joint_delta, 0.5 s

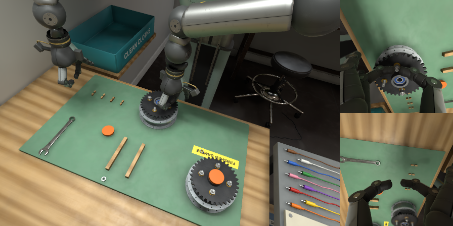R joints 113 65 -123 110 -75 5 -59, 467 -391 144, 0 1 -100, -98 -20 0, 16, tips 0 -18 128, 23 102 129, 0 16 131, -23 100 131. L joints 98 1 -111 107 -68 2 -3, 386 -51 95, 0 0 -100, 95 -31 0, 7, tips 0 14 129, 23 -83 142, 0 -11 131, -23 -83 143. Torso joints 759. Base. Camera 869 65 626, -64 -15 -76, -34 94 10

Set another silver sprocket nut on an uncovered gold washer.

Rt500500500i500501500m500500500r500503497 L501501501501499501500505t500503500i500495498m500496500r500496497 B500500500
